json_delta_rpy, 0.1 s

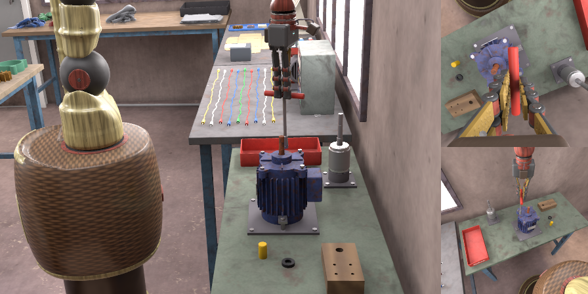R 545 -98 354, 0 0 -100, 60 80 0, 13. Base. Camera 153 -1464 796, 14 91 -39, 98 -18 -5

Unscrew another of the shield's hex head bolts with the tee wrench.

{"arm": {"position": {"x": -12.2, "y": 3.6, "z": -1.1}, "rotation": {"roll": 0.0, "pitch": 0.1, "yaw": -3.9}, "grip": 0.00}}
